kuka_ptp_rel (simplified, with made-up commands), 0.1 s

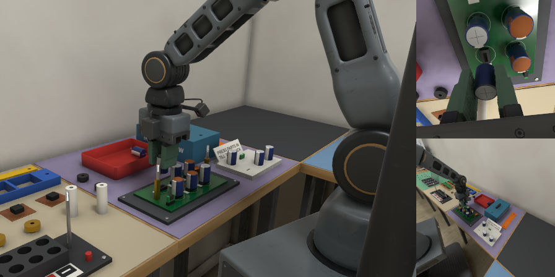R joints -25 16 117 0 47 99, 419 165 84, 0 0 -100, -96 -28 0, 24. Torso joints 421. Base. Camera -208 537 378, 75 -58 -32, -59 -80 7

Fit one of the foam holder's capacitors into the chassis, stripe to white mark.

PTP_REL {A1 -0.03, A2 0.27, A3 -0.05, A4 -0.02, A5 -0.21, A6 0.04}
GRIP(0.2)
